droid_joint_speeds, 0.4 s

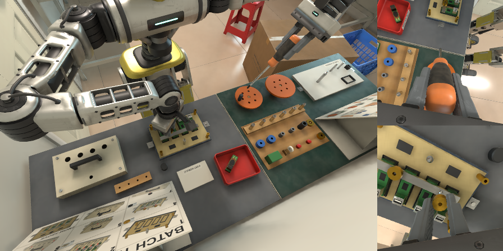R joints 96 38 -102 125 -90 81 -128, 331 -106 879, 0 0 -100, 57 -82 0, 20. L joints 97 75 -67 108 127 -100 -51, 350 271 1086, -4 -49 -87, -100 8 0, 29. Torso joints 359. Base. Camera 607 -212 1451, -40 26 -88, 48 88 5

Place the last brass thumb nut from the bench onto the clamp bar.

[-0.14, 0.00, -0.10, 0.00, -0.20, -0.09, 0.03, 1.00, 0.00, 0.00, 0.00, 0.00, 0.00, 0.00, 0.00, 0.99, 0.000, 0.000, 0.000, 0.000]
